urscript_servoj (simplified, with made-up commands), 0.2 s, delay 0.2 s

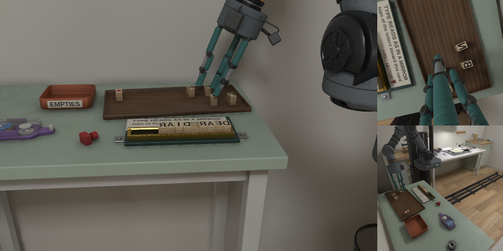R joints 24 58 25 110 17 53 -147, 364 -407 55, 38 -1 -93, 45 -87 19, 41. Torso joints 695. Camera 516 408 342, -11 -89 -43, -99 11 2
servoj([0.4235, 1.0049, 0.4354, 1.9203, 0.3032, 0.9279, -2.5682])
rq_move(174)
set_torso([0.695])

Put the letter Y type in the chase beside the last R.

servoj([0.4169, 1.0056, 0.4502, 1.9241, 0.3081, 0.9062, -2.5614])
